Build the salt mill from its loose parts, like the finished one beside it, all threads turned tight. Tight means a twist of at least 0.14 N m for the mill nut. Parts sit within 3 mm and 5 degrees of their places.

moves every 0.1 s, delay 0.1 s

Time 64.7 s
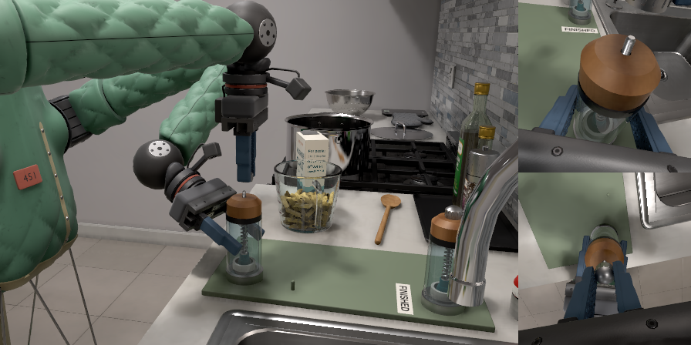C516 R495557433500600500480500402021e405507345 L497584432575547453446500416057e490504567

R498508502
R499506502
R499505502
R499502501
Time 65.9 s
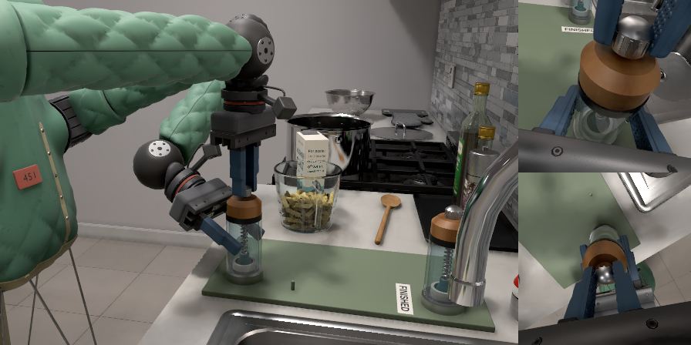C516 R495563433500600500437500422021e405507345 L497584432574547453446500416057e490504567

R499500501499555500500e500487507
R499500501500555500500
R499500502500555500500e500486508
R500500502500554500500
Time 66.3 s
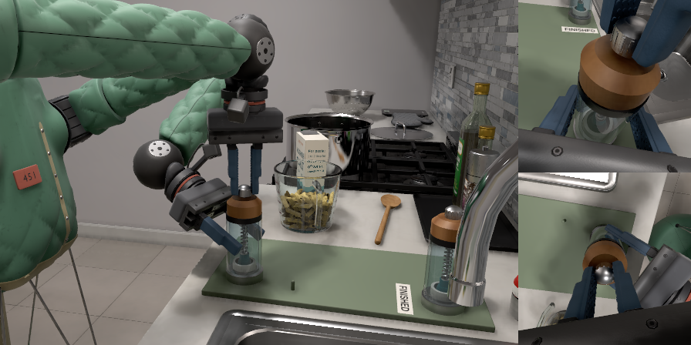C516 R495563433500600500401500484021e403501347 L497584432574547453446500416057e490504567

R500500502500555500500e500485509
R500500501500555500500
R500500501500555500500e500485510
R500500501500555500500
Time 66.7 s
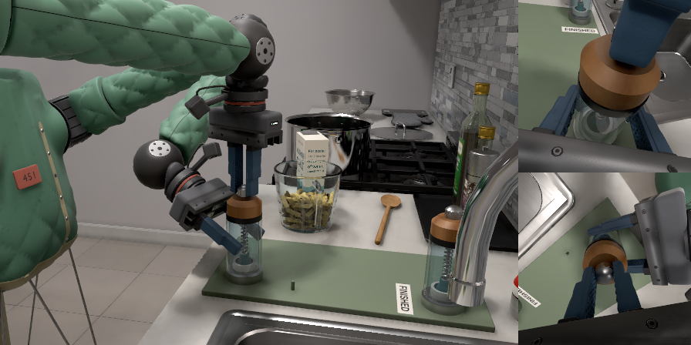C516 R495563433500600500429500570021e401494351 L497584432574547453446500416057e490504567

R500500501499554500500e500483512
R500500501499554500500
R500500501499554500500e500481514
R500500501500555500500
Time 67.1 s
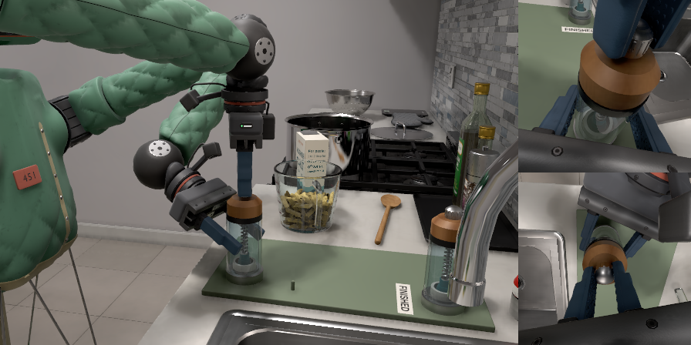C516 R495563433500600500504500600021e398485355 L497584432574547452446500416057e490504567

R500500501499555500500e500478518
R500500501499555500500
R500500501499554500500e500476522
R500500500499554500500
